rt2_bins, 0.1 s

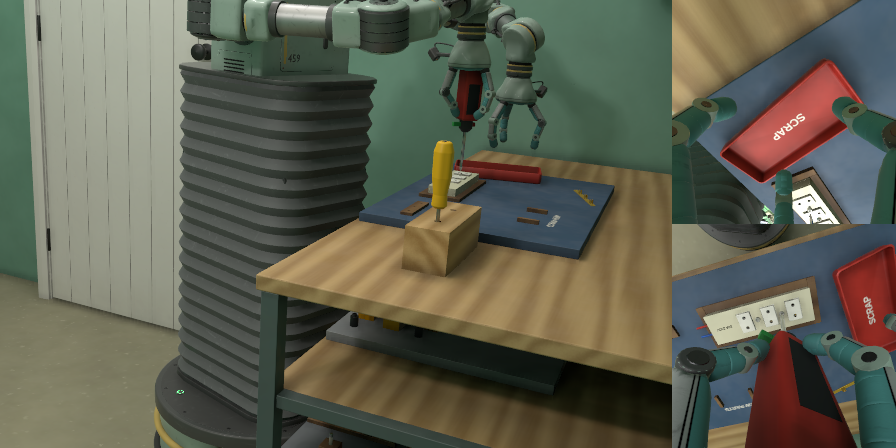R 400 196 984, 1 4 -100, 44 90 4, 37, tips 0 -22 144, 25 13 146, -26 13 146. L 394 407 902, 0 0 -100, 95 32 0, 93, tips 0 55 147, 47 -27 147, -47 -27 147. Base. Camera 1322 -1196 1180, -65 71 -27, 72 69 6

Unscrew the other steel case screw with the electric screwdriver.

0 128 128 128 128 127 137 215 128 128 128 127 129 128 128 128 128 128 128 128 128 128 128 88 128 128 128 128 128 128 128 128 128 128 128 128
